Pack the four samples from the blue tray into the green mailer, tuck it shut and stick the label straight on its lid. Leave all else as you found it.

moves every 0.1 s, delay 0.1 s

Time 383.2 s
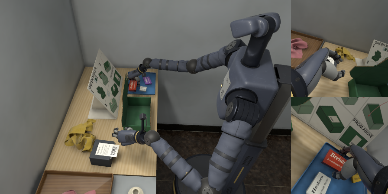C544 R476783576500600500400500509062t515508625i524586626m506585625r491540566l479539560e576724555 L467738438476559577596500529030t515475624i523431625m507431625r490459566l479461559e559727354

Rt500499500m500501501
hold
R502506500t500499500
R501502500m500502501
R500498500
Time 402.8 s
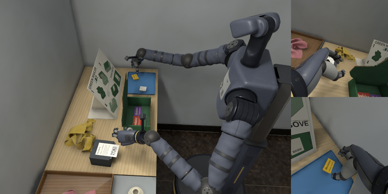C544 R480765603500600499466501594070t515504624i524589626m507589626r490540566l479539559e567714557 L467738438476559577596500529030t515475624i523431625m507431625r490459566l479461559e559727354

hold
R499509499t500497500i500503500m500503500
R498519499
R498527499t500498500
R499528500501500501500
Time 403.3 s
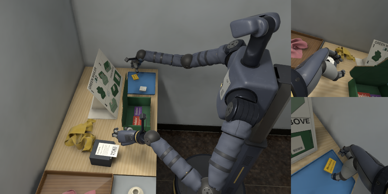C544 R480769602500600500465500594074t515502624i524591626m507591626r490540566l479539559e566715556 L467738438476559577596500529030t515475624i523431625m507431625r490459566l479461559e559727354

R499525499
R500520500
R500514500
R501511500
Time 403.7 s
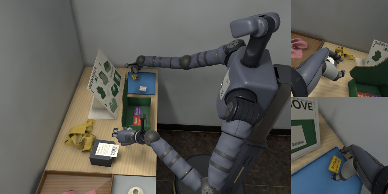C544 R479779602500600500465500594075t515502624i524592626m507592626r490540566l479539559e563714552 L467738438476559577596500529030t515475624i523431625m507431625r490459566l479461559e559727354

R500506500
R500502500
hold
hold
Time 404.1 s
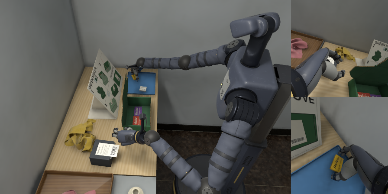C544 R479782602500600501465499594075t515502624i524592626m507592626r490540566l479539559e562714551 L466738438476559577596500529030t515475624i523431625m507431625r490459566l479461559e559727354

Rt500508500i500493500m500492500
Rt500512500i500489500m500488500
Rt500512500i500489500m500488500
Rt500511500i500489500m500489500
Rt500504500i499500500m500498499r500500499
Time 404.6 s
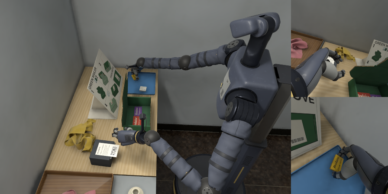C544 R479782602500600501465499594057t515510625i524582626m507583626r490540566l479539559e562714551 L467738438476559577596500529030t515475624i523431625m507431625r490459566l479461559e559727354

Rt501512499i499498499m500496498r500500497l500500498
Rt501519498i499496499m499494498
Rt501517498i500494499r500500497l501500497
Rt500518497i500490499m500489498r500500497
